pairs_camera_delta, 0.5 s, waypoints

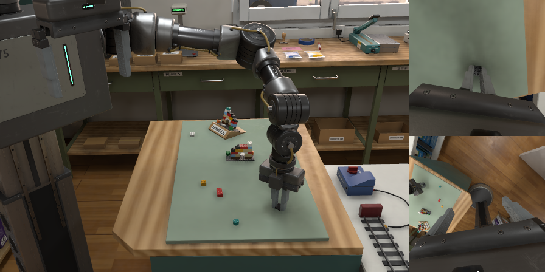R -172 -89 581, 3 89 46, -70 35 -63, 110. L 207 189 1053, 3 89 46, 82 24 -52, 15. Base. Camera 1545, -3 -89 -46

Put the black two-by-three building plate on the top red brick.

R: position x=+0 y=+0 z=+0 | L: position x=-12 y=-68 z=+4 rotation rx=+0.2 ry=+6.5 rz=+3.3 grip=-8 | base forward=+0 left=+0 turn_left=+0.0
